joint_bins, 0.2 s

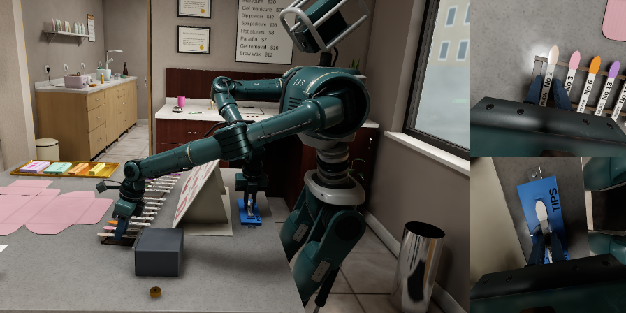R joints 90 -8 -128 109 -98 63 28, 245 5 31, 0 -18 -98, -100 -1 1, 13. L joints 74 22 -101 47 -96 52 -156, 644 216 23, 27 -3 -96, -10 -99 0, 25. Torso joints 451. Base. Camera 375 1177 547, -6 -96 -28, -100 4 5

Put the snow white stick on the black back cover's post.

128 128 128 128 128 128 128 66 128 128 128 128 128 128 128 0 128 128 128 128
